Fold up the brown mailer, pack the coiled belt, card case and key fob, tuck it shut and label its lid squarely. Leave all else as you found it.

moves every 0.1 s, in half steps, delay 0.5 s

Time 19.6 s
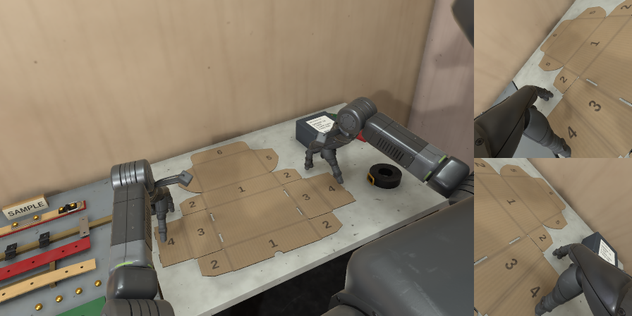C536 R545651444508599489443514581096t515488623i523606624m506606625r490540566l479539559e606618374 L438652405501599486508486401096t515512623i523394624m506394625r490460567l479461559e452613313

R500508498 L500508498
R500508498 L500508498
R500508498 L502508498
R500498498 L500498498
L500496498
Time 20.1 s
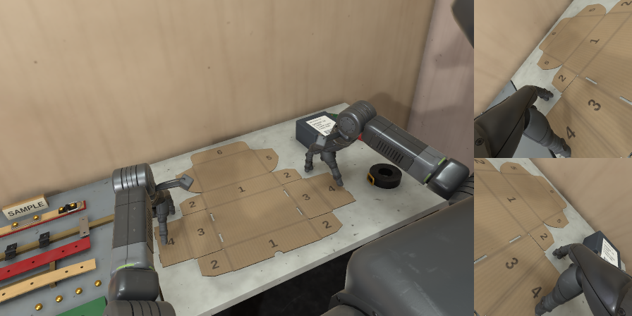C536 R545654444508599489443514581096t515488623i523606624m506606625r490540566l479539559e606619373 L438654405501599486508486401096t515512623i523394624m506394625r490460567l479461559e452613312

Rm501500500 Lm501499500
hold
hold
hold
R506498491 L506500489
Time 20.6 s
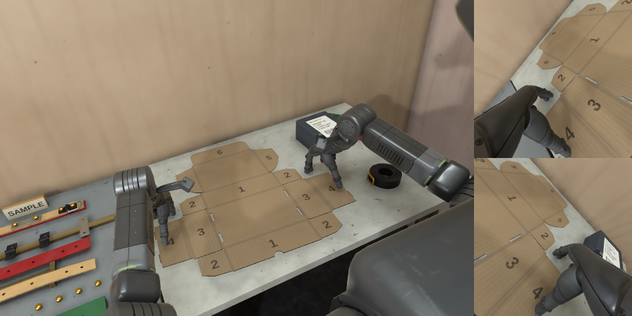C536 R545655444508599489443513581096t515488623i523606624m506607625r490540566l479539559e606619373 L438655405501599487508487401096t515512623i523394624m506394625r490460567l479461559e453614312

R510500482 L511502480
R512500474 L513502470500498502500
R512500472m500499501 L514502464
R513500470498498500500 L515502460498498500500m500502501
R513500470498496500500m500498501 L517502459498496498500m500503501
R513500470m500497501 L518500457
